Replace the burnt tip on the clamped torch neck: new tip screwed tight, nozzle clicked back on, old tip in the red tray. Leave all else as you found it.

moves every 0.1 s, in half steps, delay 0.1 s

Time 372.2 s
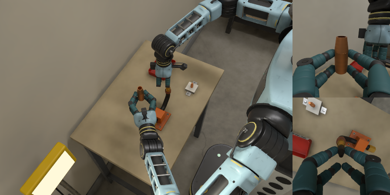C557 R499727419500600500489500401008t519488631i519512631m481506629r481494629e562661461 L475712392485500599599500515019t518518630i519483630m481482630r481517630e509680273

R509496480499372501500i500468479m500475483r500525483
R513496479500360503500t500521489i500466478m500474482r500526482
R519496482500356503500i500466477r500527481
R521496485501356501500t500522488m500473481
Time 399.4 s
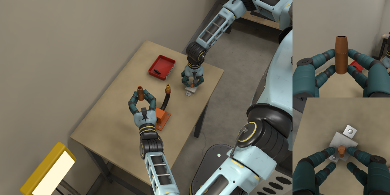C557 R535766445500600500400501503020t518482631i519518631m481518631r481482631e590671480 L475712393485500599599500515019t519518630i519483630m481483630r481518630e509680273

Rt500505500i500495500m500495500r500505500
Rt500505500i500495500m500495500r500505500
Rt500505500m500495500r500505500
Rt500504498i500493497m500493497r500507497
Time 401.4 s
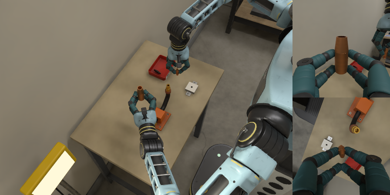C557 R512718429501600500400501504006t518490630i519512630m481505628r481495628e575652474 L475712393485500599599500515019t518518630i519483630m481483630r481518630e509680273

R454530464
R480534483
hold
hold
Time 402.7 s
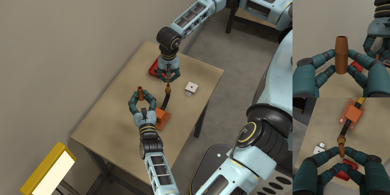C557 R504722423500600500400500504006t519490630i519512630m481505628r481495628e566654466 L475712392485500599599500515019t518518630i519483630m481483630r481518630e509680273

R503506500
R503514500
R503518500t499520490i501467478
R501518501
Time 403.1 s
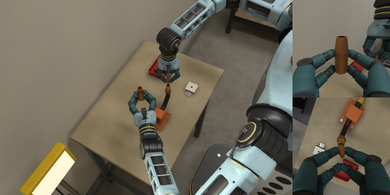C557 R504724423501600500400501504006t519490630i519512630m481505628r481495628e566655466 L475712392485500599599500515019t518518630i519483630m481483630r481518630e509680273

R501518501
R503516500
R503512500
Ri501468480m500475484
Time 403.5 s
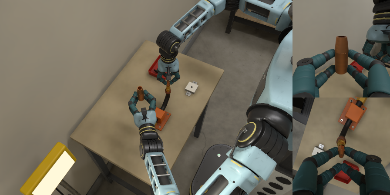C557 R504727423501600500400501504006t518489630i519511630m481505628r481495628e566656465 L475712392485500599599500515019t518518630i519483630m481483630r481518630e509680273

hold
hold
R504502501500514500500t501520490i501469480m500476484r500524484
R508502500500534500500
R513502499500560500500
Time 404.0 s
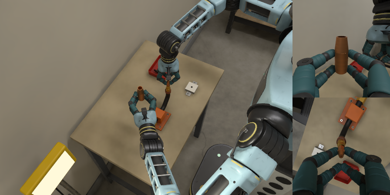C557 R504727423500600500400500505006t518489630i519511630m481505628r481495628e566656465 L475712392485500599599500515019t518518630i519483630m481483630r481518630e509680273

R516502496500582500500
R517502492500608500500
R519504488500628500500
R517502483500640500500
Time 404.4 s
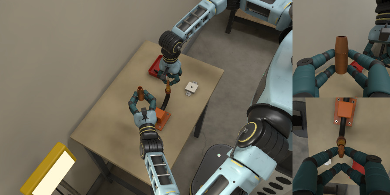C557 R506727423500600500412500547006t519489630i519511630m481505628r481495628e567656467 L475712393485500599599500515019t518518630i519483630m481483630r481518630e509680273

R514502480500644500500
R510502479500644500500e494498494
R505502479499646499500e492500491
R499502479499646499500e487500487
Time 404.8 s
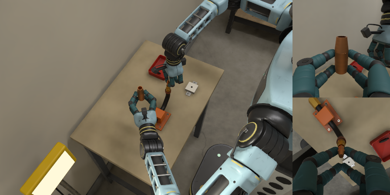C557 R508727420500600500465500594006t519489630i519511630m481505628r481495628e567657467 L475712393485500599599500515019t518518630i519483630m481483630r481518630e509680273

R496502479499646499500e483500483
R490502481500644500500e482500481
R486504483500644500500i501469481e485504481
R483502488500646500500
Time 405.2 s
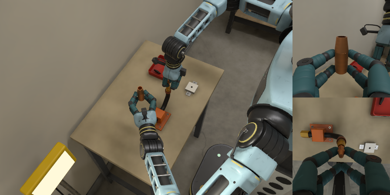C557 R507727416500600500557501582006t519489630i519511630m481505628r481495628e565656464 L475712392485500599599500515019t518518630i519483630m481483630r481518630e509680273

R482502493500646500500
R480502497500646500500
R479502501499646501500
R480502508499644501500
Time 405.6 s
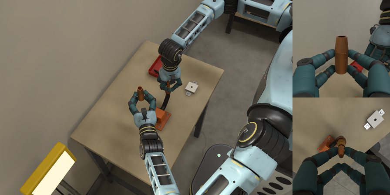C557 R504727414500600500599500510006t519489630i519511630m481505628r481495628e562657461 L475712392485500599599500515019t518518630i519483630m481483630r481518630e509680273

R481502512499644501500i501469481m500476485
R484502515499644499500t500519491i501469481r500523485
R488502520500646500500i501469481
R493502521500646500500i501469481e500498500
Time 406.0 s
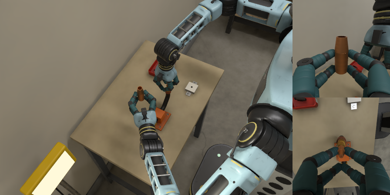C557 R500727415500600500573500432006t519489630i519511630m481505628r481495628e561658460 L475712392485500599599500515019t518518630i519483630m481483630r481518630e509680273

R497500523500646500500i501470481m500477485
R502500526499646501500i501470481
R505500523499636501500i501470481
R507500516500598500500i501470481
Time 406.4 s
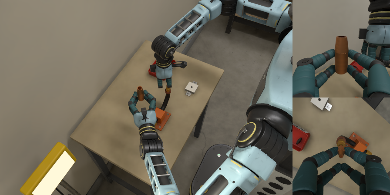C557 R499727419500600500496500400006t518489630i519511630m481505628r481495628e561658460 L475712393485500599599500515019t518518630i519483630m481483630r481518630e509680273

R506500509i501470481
Ri501470482
Ri502470482
Rt500519491i502470482
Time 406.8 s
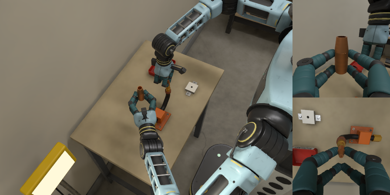C557 R499727421500600500455500411006t518489630i519511630m481505628r481495628e562658462 L475712393485500599599500515019t518518630i519483630m481483630r481518630e509680273

Ri502470482
Rt500510496i501484493m500488494r500512494
R503500500500496500500t501500500i500499500m500501500r500501500
R503500500500494500500t500498500i500502500m500502500r500498500
R503500500500492500500t500496500i500504500m500504500r500496500
R503500500499490501500
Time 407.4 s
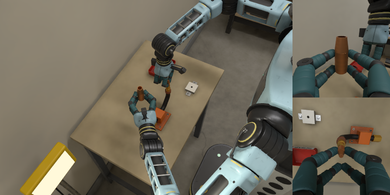C557 R499727421500600500456500410008t519488631i519512631m481507629r481494629e562658461 L475712392485500599599500515019t518518630i519483630m481483630r481518630e509680273

R501500499499488501500
R503498494500462500500m500504501r500495501
R502498487501422501500t500499500i500501500m500506501r500494501
R503498480501384501500t500498501m500506502r500493502
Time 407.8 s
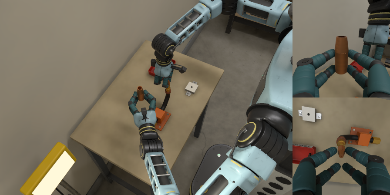C557 R499728420500600500465500406015t519485630i519516631m481510629r481490629e562658461 L475712393485500599599500515019t518518630i519483630m481483630r481518630e509680273

R505500476500364500500i500502501m500505502
R509500478500358500500
R512500480500358500500m500502501r500498501
R517498483499358501500
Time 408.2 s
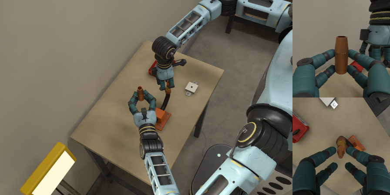C557 R499728417500600500537500407018t519483631i519517631m481516631r481484631e561658460 L475712392485500599599500515019t518518630i519483630m481483630r481518630e509680273

R521498488499356501500m500501500
R524498491500356500500m500501500r500499500
R526500495501356501500
R525500500501358501500e507490510
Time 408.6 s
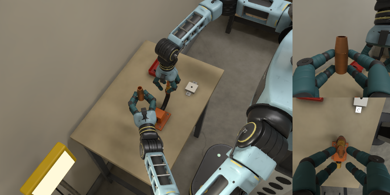C557 R501727414500600500590500457019t519483631i519518631m481517631r481483631e562658461 L475712392485500599599500515019t518518630i519483630m481483630r481518630e509680273

R525500506500358500500
R524498510500356500500
R522498515500356500500
R520498517500356500500
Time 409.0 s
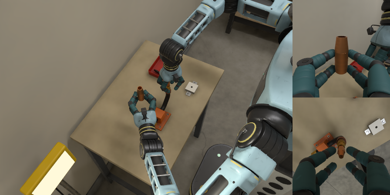C557 R506728414500600500587500550019t519483631i519518631m481517631r481482631e563657463 L475712392485500599599500515019t518518630i519483630m481483630r481518630e509680273

R514500520500358500500
R508500523500358500500
R505500523500356500500 Lt501474487i499540473m499541471r499460472
R500498523500356500500
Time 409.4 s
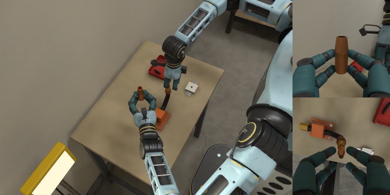C557 R508728418500600500520500598019t519483631i519518631m481517631r481482631e566657466 L475712393485500599599500515019t518518630i519483630m481483630r481518630e509680273

R497498523500356500500
R491498520500356500500
R488500517500356500500
R484500512500356500500e492498491
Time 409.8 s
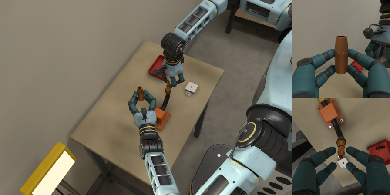C557 R507727421500600500447500585019t519483631i519518631m481517631r481482631e567657467 L475712392485500599599500515019t519518630i519483630m481483630r481518630e509680273

R481500510500356500500e489494488
R484498507500382503500e490496490
R491498503499428501500
hold
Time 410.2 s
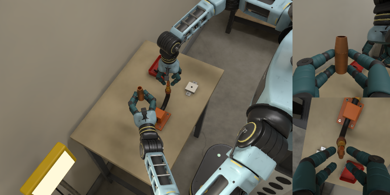C557 R504728423501600500400501508019t519483631i519518631m481517631r481482631e566656465 L475712392485500599599500515019t519518630i519483630m481483630r481518630e509680273

hold
hold
R503498500501500501500
hold
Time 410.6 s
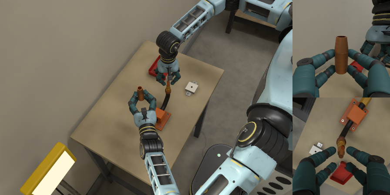C557 R503728423500600499400500495019t519483631i519518631m481517631r481482631e565656465 L475712393485500599599500515019t519518630i519483630m481483630r481518630e509680273

hold
R504500501500502500500t500506500i500494500m500495500r500505500
R504500501500504500500
R504500501500508500500t500506500i500494500m500495500r500505500
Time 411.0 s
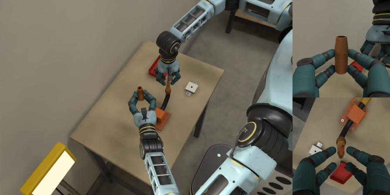C557 R503728423500600500400500495018t519483631i519517631m481517631r481483631e565656465 L475712392485500599599500515019t519518630i519483630m481483630r481518630e509680273

R506498500500510500500t500502500i500496500m500495500r500505500
R506498500500512500500t500509496i500487494m500488495r500512495
R506498500500522500500t500517491i500475486m500478488r500522488
R511500497500558500500t500519490i500472484m500477486r500523486
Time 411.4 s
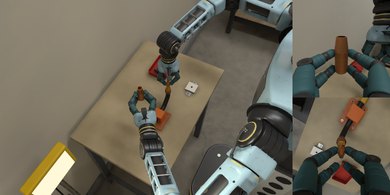C557 R503728423500600500400500500009t519488632i519513632m481510631r481490631e566656465 L475712392485500599599500515019t519518630i519483630m481483630r481518630e509680273

R518498496500598500500t500516492i500476487m500485491r500515491
R523498492499628501500
R521498488499638501500i500476487m500485491r500515491
R519498485500642500500m500484491
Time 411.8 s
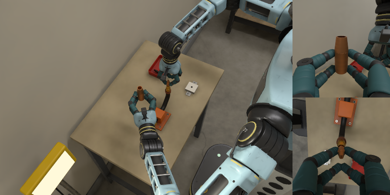C557 R506728423500600500411500546006t518489631i519512631m481505628r481495628e567656466 L475712393485500599599500515019t519518630i519483630m481483630r481518630e509680273

R514498480499644499500
R510498479499644499500
R506498477500644500500e493494493
R500498477500644500500
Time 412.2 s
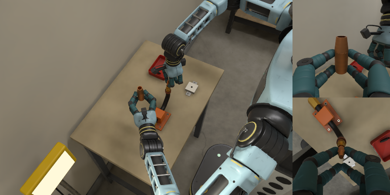C557 R508728420500600500476500597006t518489631i519512631m481505628r481495628e567657466 L475712392485500599599500515019t519518630i519483630m481483630r481518630e509680273

R496498479500644500500
R492498480500644500500
R489498483500644500500
R485498487499644501500
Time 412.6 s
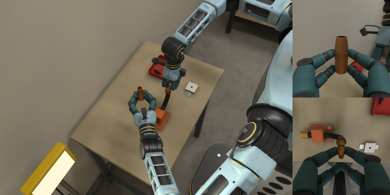C557 R507728416500600500558500581006t518489631i519512631m481505628r481495628e565657464 L475712392485500599599500515019t519518630i519483630m481483630r481518630e509680273

R483498491499644501500
R482498495500642500500
R480498500500642500500
R482498504500644500500
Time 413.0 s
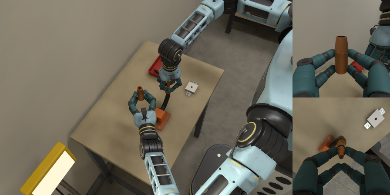C557 R504728414500600499598500520006t518489631i519512631m481505628r481495628e562658462 L475712393485500599599500515019t519518630i519483630m481483630r481518630e509680273

R481498510501644501500
R486498514500644500500
R488498517500642500500e494496494
R493498521500644500500
